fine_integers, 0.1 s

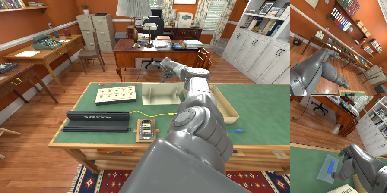R 336 -809 105, 0 0 -100, 11 -99 0, 42, tips 15 8 124, 15 85 126, 7 44 74, -10 40 66, -22 39 60. L 324 370 476, 71 -67 -20, -69 -72 0, 96, tips 15 12 123, 21 -106 124, 4 -106 125, -13 -107 122, -28 -104 102. Base. Head -55 43. Camera 31 -56 634, 42 -60 -68, -82 -57 1
33594,-80949,10473,-31365,-1666,-61,4150,1500,787,12417,1485,8486,12562,660,4388,7382,-1022,4011,6570,-2159,3868,5968,32394,37039,47554,19777,-7896,16086,9600,1502,1199,12308,2111,-10566,12424,399,-10620,12530,-1256,-10690,12154,-2815,-10437,10222,0,0,0,-9596,7501

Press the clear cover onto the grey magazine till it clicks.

33549,-81022,10276,-31392,-1679,-56,4091,1497,797,12418,1513,8457,12555,659,4383,7386,-1030,4007,6533,-2132,3865,5975,32386,37056,47544,19781,-7886,16083,9600,1500,1194,12310,2111,-10563,12425,399,-10616,12531,-1257,-10691,12154,-2816,-10435,10224,10,24,0,-9577,7498
